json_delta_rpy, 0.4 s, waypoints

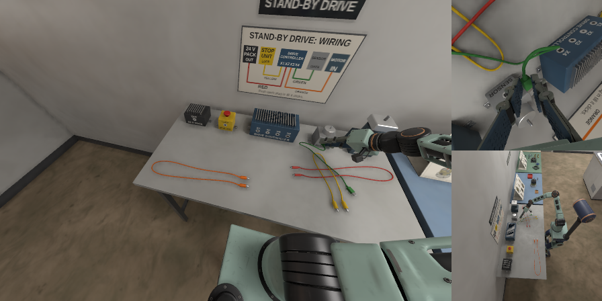R 562 -187 105, 52 45 -73, 0 85 53, 19. Base. Camera -8 154 642, 59 16 -79, 25 -97 0

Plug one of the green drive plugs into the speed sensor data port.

{"arm": {"position": {"x": 11.6, "y": -36.4, "z": -45.3}, "rotation": {"roll": 0.0, "pitch": 0.0, "yaw": -0.3}, "grip": 0.00}}
